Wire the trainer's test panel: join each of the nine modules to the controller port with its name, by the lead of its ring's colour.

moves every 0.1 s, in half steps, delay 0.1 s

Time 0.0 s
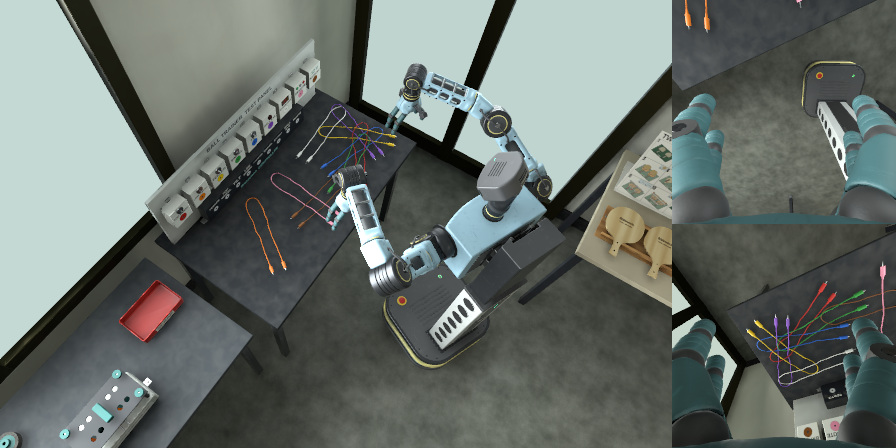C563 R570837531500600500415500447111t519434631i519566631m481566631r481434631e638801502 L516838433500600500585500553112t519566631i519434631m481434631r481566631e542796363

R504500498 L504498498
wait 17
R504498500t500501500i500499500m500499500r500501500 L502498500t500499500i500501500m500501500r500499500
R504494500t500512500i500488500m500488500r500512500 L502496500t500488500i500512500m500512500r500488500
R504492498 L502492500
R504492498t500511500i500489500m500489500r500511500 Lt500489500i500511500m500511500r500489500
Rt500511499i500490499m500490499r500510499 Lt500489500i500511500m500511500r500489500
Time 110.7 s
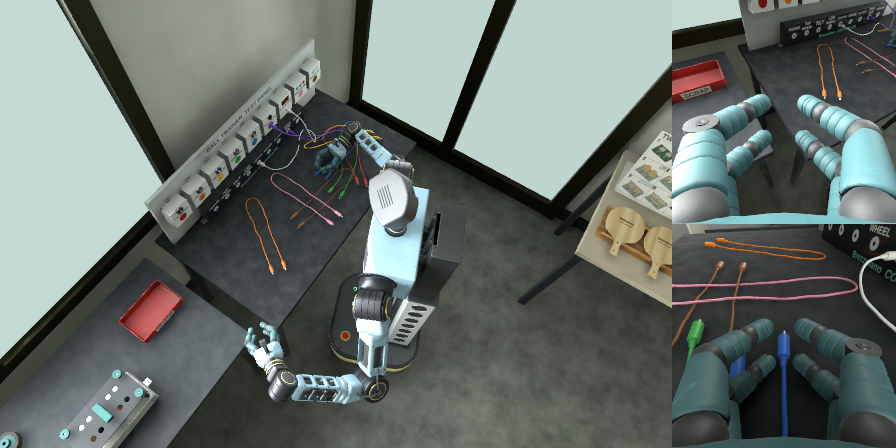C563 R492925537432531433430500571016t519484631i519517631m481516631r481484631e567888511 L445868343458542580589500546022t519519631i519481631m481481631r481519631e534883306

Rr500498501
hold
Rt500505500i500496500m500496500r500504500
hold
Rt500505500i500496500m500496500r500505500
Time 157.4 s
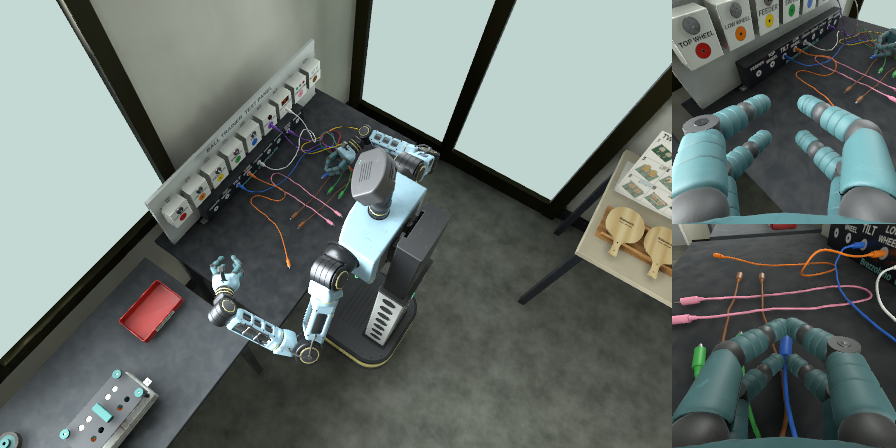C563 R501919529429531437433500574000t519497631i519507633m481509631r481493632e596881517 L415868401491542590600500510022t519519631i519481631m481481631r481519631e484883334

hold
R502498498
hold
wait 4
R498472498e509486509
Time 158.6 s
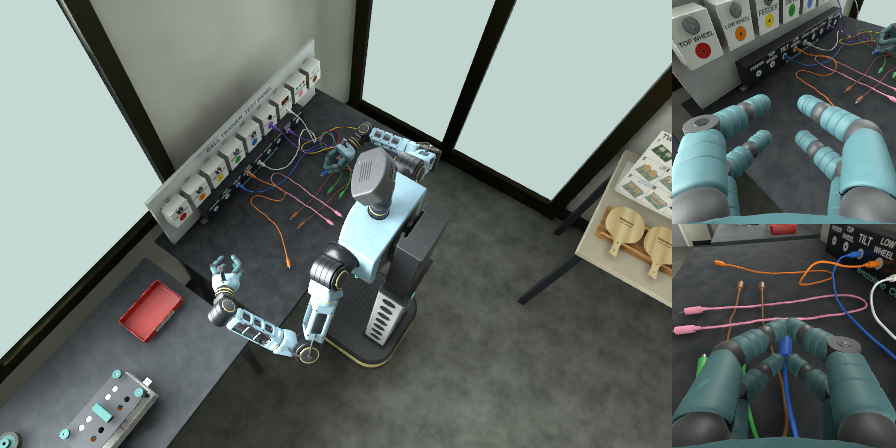C563 R500912529429531437433500574000t519497631i519507633m481509631r481493632e598878519 L415868401491542590600500510022t519519631i519481631m481481631r481519631e484883334

R429374485500502500500
R425382483502512500500
R427392483504524496500
R435412484509534491500
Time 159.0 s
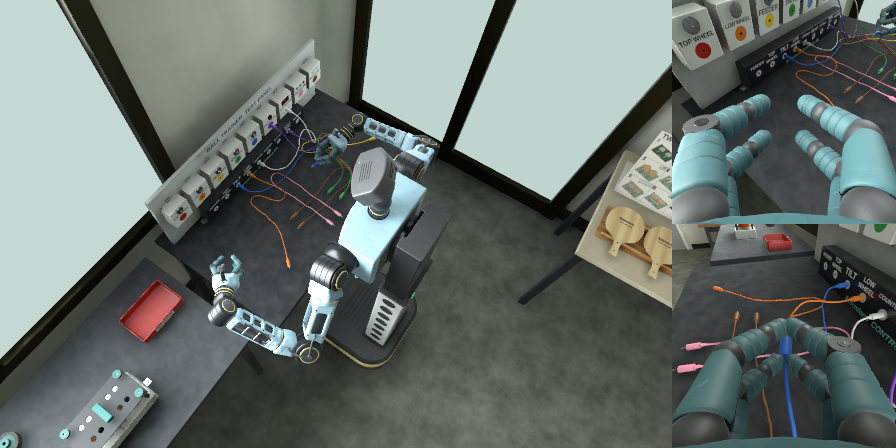C563 R489894528429532437434501575000t519497631i519507633m481509631r481493632e595874524 L415868401491543590600500510022t519519631i519481631m481481631r481519631e484883334

R443428484511542487500
R449442486511546483500
R451452487511548481500
R451460487509548481500
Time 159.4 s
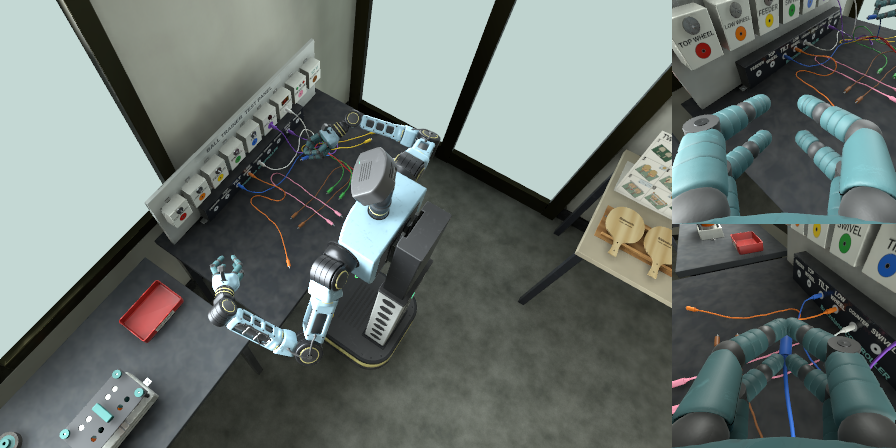C563 R479882526421541454450500587000t519497631i519507633m481509631r481493632e596867529 L415868401491542590600500510022t519519631i519481631m481481631r481519631e484883334

R451466487507550482500
R449470486505550486500
R449474488505552490500
R447478490502554496500
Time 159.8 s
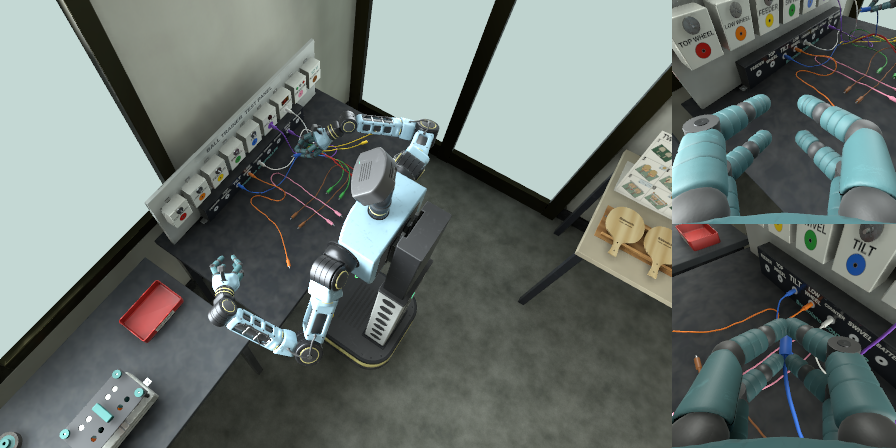C563 R471877524417551477473500596000t519497631i519507633m481508631r481493632e593860534 L415868401491543590600500510022t519519631i519481631m481481631r481519631e484883334

R447484490500556502500
R447488490499554510500
R449494490501554516500
R450498495503552520500
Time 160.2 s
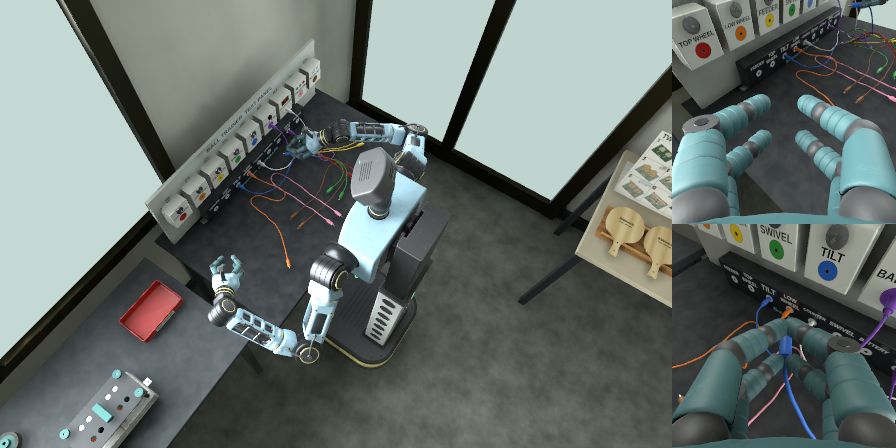C563 R463875523415552500500500600000t519497631i519507633m481508631r481493632e582868534 L415868401491543590600500510022t519519631i519481631m481481631r481519631e484883334

R450500495504550524500
R452504499506548526500
R450508501508548529500
R447514506510546527500
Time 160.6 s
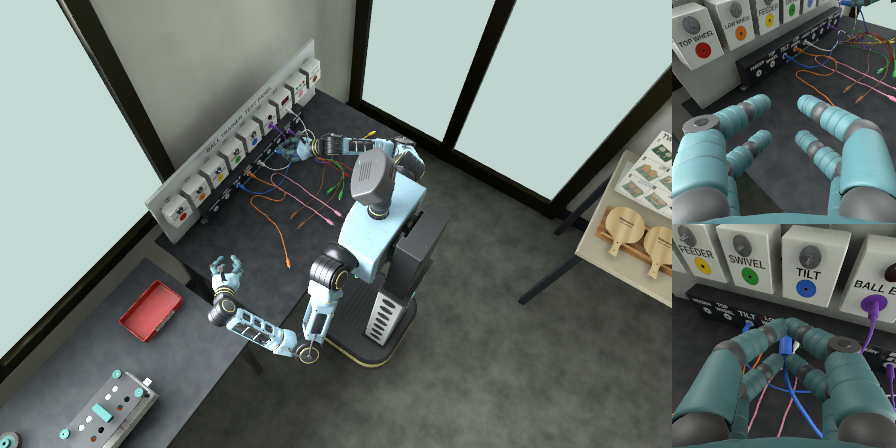C563 R455874523413542524527500596000t519497631i519507633m481508631r481493632e572880526 L415868401491543590600500510022t519519631i519481631m481481631r481519631e484883334

R447518512510546525500e431556425
R446522520509540519500
R448522523507532513500
R463518518506520506500
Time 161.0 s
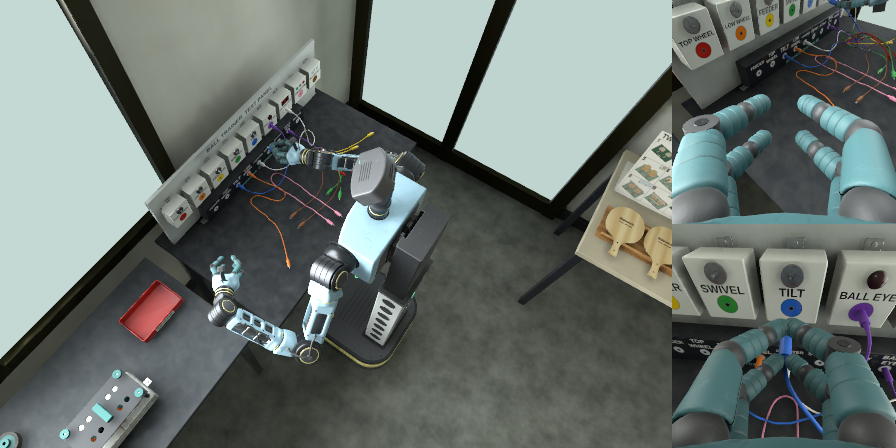C563 R446876526416529546549500587000t519497631i519507633m481508631r481493632e561890515 L415868401491543590600500510022t519519631i519481631m481481631r481519631e484883334

hold
hold
R500502502500502500500
R502502502
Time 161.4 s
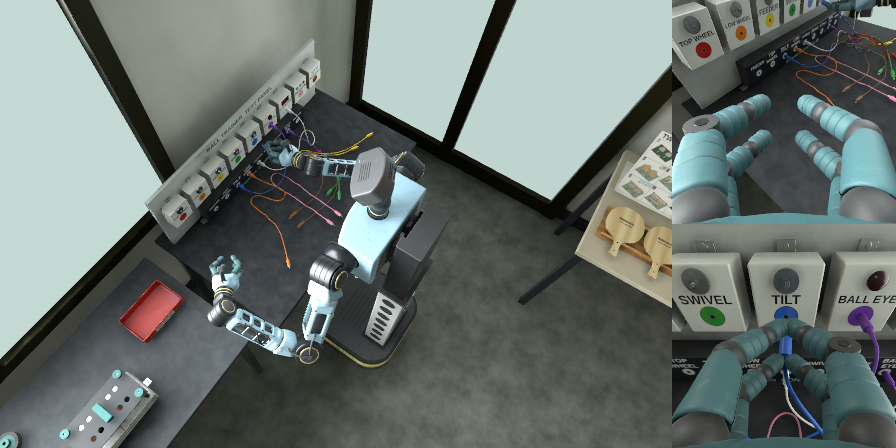C563 R441878528420525554556500583000t519497631i519507633m481508631r481493632e556891511 L415868401491542590600500510022t519519631i519481631m481481631r481519631e484883334

hold
hold
Rt500505495i500486492m500471482r500532479
Rt500492498i500506499m500479488r500523487
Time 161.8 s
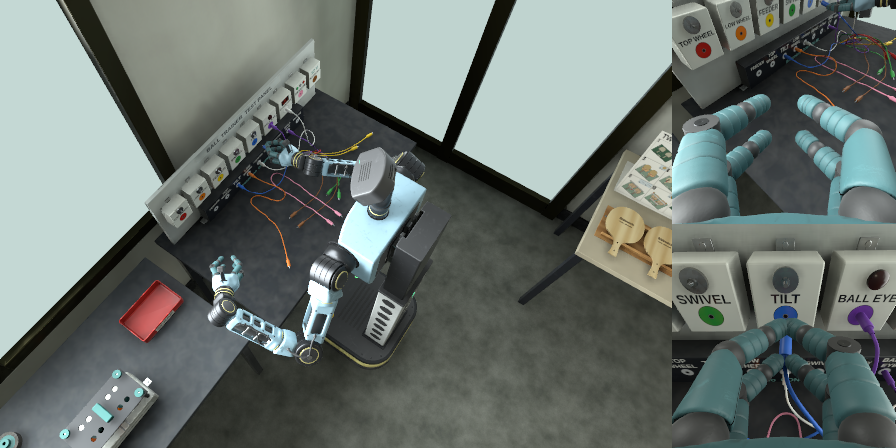C563 R441878528420526555556500583000t519497631i519507633m481508631r481493632e556891511 L415868401491542590600500510022t519519631i519481631m481481631r481519631e484883334

Rt500492498
Rt500488500
Rt500486501i500505499
Ri500505499
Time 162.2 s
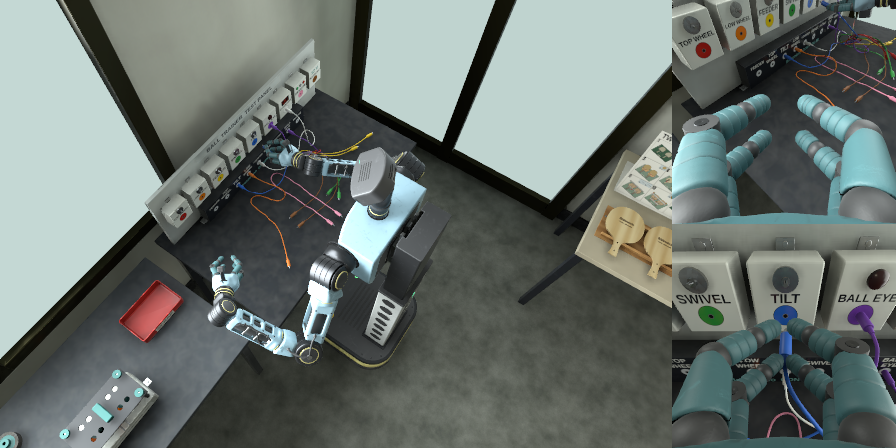C563 R441878528420526554556500583006t519488630i519511632m481509631r481492632e556891511 L415868401491542590600500510022t519519631i519481631m481481631r481519631e484883334

Rt500494501i500506499m500485493r500516492
hold
hold
hold
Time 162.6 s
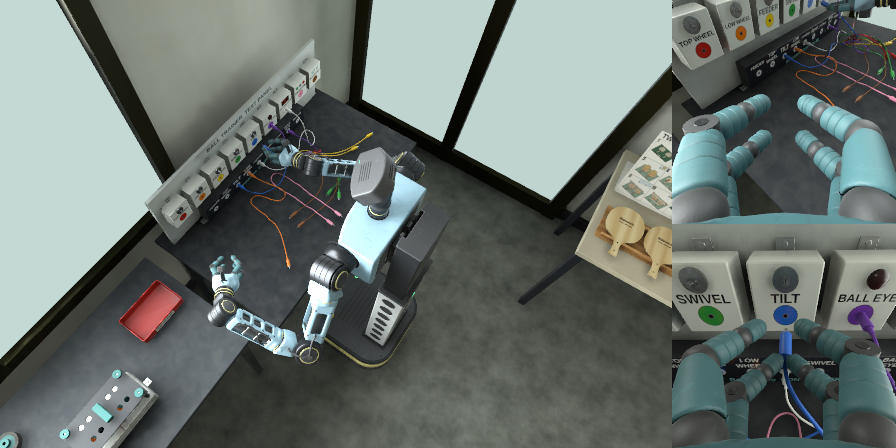C563 R441879528420526554556500583023t519478631i519517631m481509631r481492632e556891511 L415868401491542590600500510022t519519631i519481631m481481631r481519631e484883334

hold
hold
R504498502
hold
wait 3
